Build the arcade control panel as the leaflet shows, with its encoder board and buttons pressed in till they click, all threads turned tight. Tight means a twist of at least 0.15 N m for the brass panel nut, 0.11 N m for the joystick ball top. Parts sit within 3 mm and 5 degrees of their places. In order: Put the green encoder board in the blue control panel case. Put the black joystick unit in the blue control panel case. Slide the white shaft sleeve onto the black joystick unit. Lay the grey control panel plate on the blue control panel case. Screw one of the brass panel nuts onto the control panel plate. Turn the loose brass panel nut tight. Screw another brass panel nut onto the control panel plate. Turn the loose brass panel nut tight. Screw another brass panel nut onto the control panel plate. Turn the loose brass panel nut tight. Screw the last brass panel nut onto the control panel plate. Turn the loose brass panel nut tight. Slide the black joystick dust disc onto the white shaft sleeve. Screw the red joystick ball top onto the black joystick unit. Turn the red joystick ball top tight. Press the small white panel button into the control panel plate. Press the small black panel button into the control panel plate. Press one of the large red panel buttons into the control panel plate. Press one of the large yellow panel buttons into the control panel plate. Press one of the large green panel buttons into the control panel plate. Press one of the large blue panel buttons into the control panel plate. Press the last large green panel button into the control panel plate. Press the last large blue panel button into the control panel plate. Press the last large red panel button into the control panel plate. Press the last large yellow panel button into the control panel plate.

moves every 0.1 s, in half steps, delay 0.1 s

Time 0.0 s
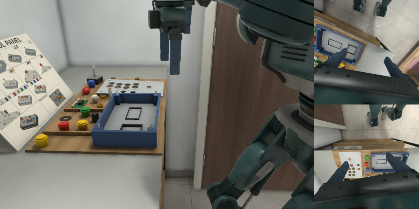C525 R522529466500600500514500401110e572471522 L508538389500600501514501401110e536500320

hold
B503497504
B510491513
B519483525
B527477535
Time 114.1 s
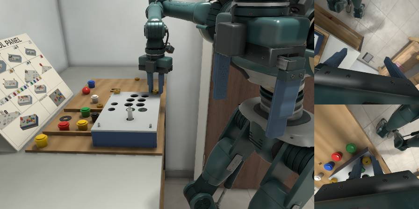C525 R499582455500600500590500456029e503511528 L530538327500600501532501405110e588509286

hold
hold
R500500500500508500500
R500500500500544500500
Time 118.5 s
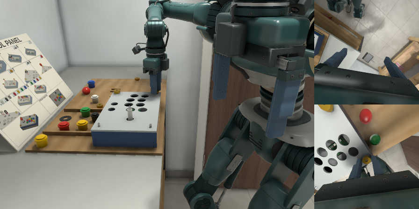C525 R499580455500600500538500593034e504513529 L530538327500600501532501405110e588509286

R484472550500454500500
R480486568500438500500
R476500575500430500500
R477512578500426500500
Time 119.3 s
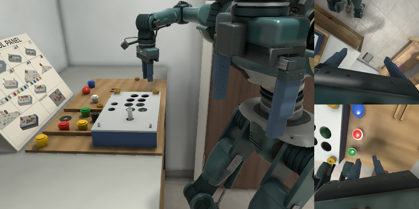C525 R490580486500600500444500583034e534521546 L530538327500600501532501405110e588509286

R477516580500426500500e550522510
R477516580500426500500
R477516580500424500500
R477514578502424501500
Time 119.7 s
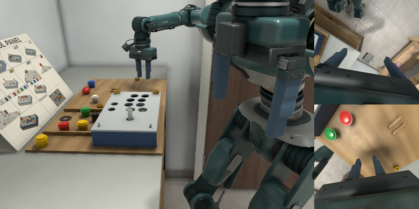C525 R485584503501600500409501542034e544524548 L530538327500600501532501405110e588509286

R477514580502424501500
R475514579500426500500e519508502
R475516579500426500500
R476516577499424502500
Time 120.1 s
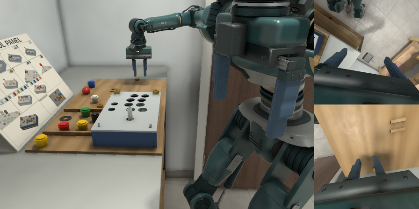C525 R480587520501600501401501488034e548525548 L530538327500600501532501405110e588509286

R478514576500428500500
R483510560502444501500
R487508538502462501500
R493504519500480500500
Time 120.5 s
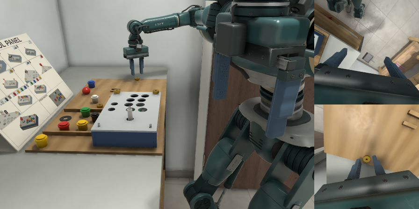C525 R476589533501600501414502448034e548524548 L530538327500600501532501405110e588509286

hold
hold
R501500498502500501500
hold
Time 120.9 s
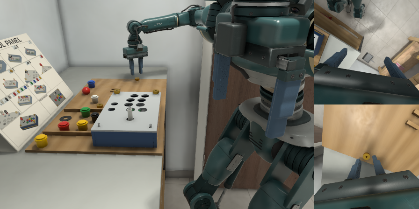C525 R476589534501600502416502445034e548524548 L530538327500600501532501405110e588509286

R500500500
R500502500
R500514500
R500528500e498506499
R502536501
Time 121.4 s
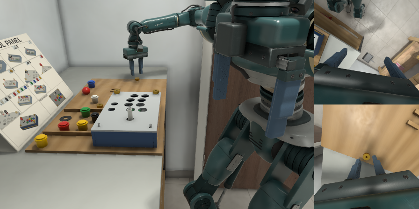C525 R476592534501600502416502445034e548524548 L530538327500600501532501405110e588509286

R500534500
R500520500
R500506500
hold
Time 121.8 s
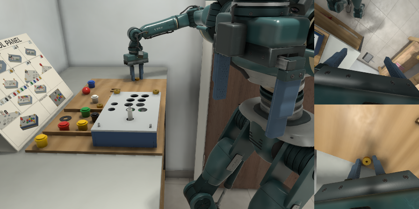C525 R476597534501600502416502445034e547524548 L530538327500600501532501405110e588509286

R500500500499500502466
hold
hold
hold
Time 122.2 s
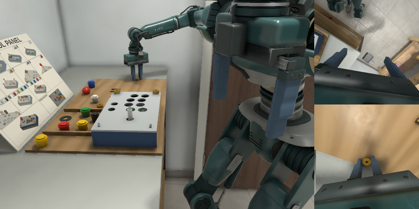C525 R476597534500600501416501445022e547525548 L530538327500600501532501405110e588509286

hold
hold
R500490500
R500478496500496500500
R505466469500484500500
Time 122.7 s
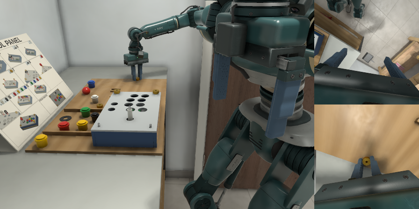C525 R476596534500600501416501445021e548525548 L530538327500600501532501405110e588509286

R509460438501468498500
R513466414501456498500
R513476400498448499500e478502496
R514480394498444499500
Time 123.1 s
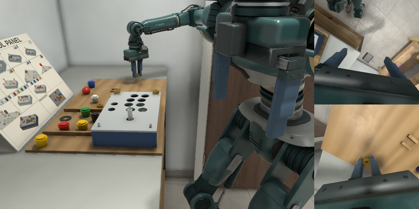C525 R478588520501600502433502426021e545524548 L530538327500600501532501405110e588509286

R515482395498444499500
R516482393498446499500
R514480394498446499500
R515482395500446500500
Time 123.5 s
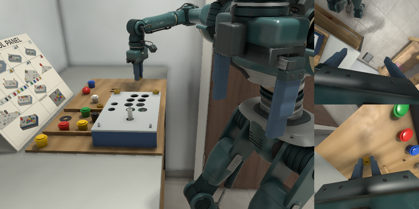C525 R481584496500600501469501405021e534521546 L530538327500600501532501405110e588509286

R515482395500446500500
R514482394498446499500
R514482394498446499500
R516486393498444499500
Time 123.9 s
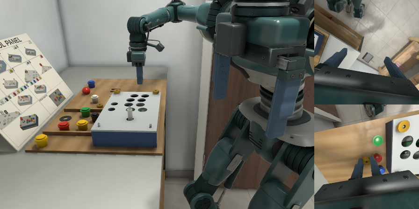C525 R484580473501600501509501400021e516516538 L530538327500600501532501405110e588509286

R515490395498444499500e412468433
R514492394498446499500e413470420
R514494394500446500500e417476409
R516496393500444500500e424482403
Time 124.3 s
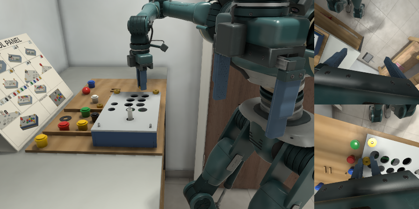C525 R487578450501600501549500413021e496510520 L530538327500600501532501405110e588509286

R514494392497444501500e435484402
R514494394498444499500e445484395
R514494392498444499500
R516494393498446499500
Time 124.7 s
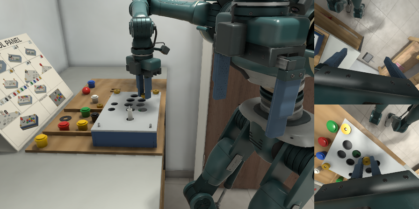C525 R490577427501600501581500441021e484507497 L530538327500600501532501405110e588509286

R516494393497446501500
R515496395499444502500
R514496398500446500500
R511496419498458499500
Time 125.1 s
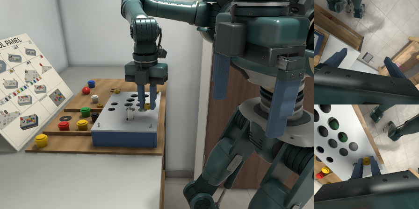C525 R494576403501600501598500479021e479508473 L530538327500600501532501405110e588509286

R507496446497472501500e502494448
R504498473497486501500e502494477
hold
hold
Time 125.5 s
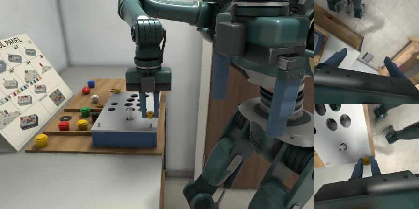C525 R495576393500600500600500497021e480507466 L530538327500600501532501405110e588509286

hold
R499514502
R497530501
R498534499
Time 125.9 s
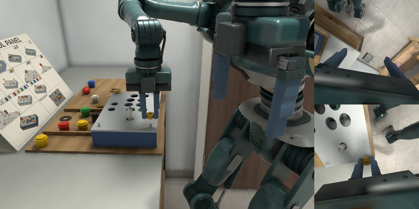C525 R495578393501600500600499497021e479509466 L530538327500600501532501405110e588509286

R500526500
R502514501
R500506500
hold
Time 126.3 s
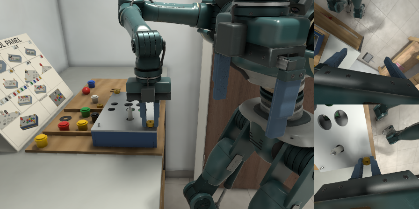C525 R495582393501600500600499497021e479511465 L530538327500600501532501405110e588509286

hold
R500502500502546501500
R500502500502590501500
R500502500500606500500
R500502500500608500500
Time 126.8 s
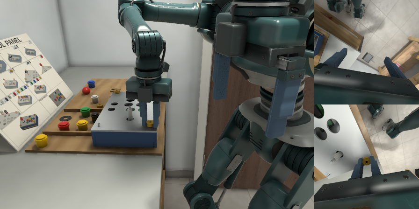C525 R495582393500600500590500456021e479511465 L530538327500600501532501405110e588509286

R500502500500608500500e501492498
R500502500501608498500
R500502500501608498500
R500502500500608500500
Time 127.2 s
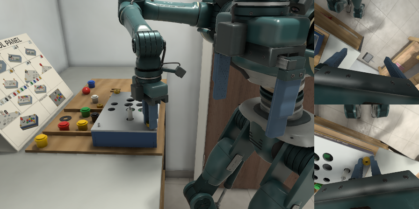C525 R495582393500600500532499405021e479509465 L530538327500600501532501405110e588509286

R500502500500608500500
R500500500501608498500e502490496
R500500500501608498500
R500500500501606498500
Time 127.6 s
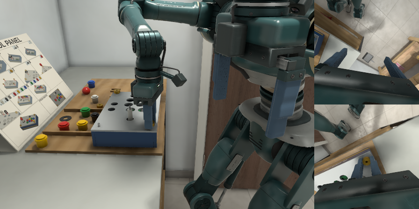C525 R495582393500600499454499411021e479508465 L530538327500600501532501405110e588509286

R500500500503606499500
R500500500503608499500
R500500500501608498500
R500500500500608500500
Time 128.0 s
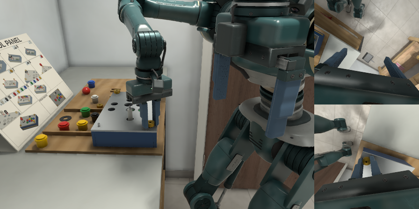C525 R495582393500600500404500471021e480507465 L530538327500600501532501405110e588509286

R500500500501606498500e503488493
R500500500501608498500
R500500500501608498500
R500500500501606498500
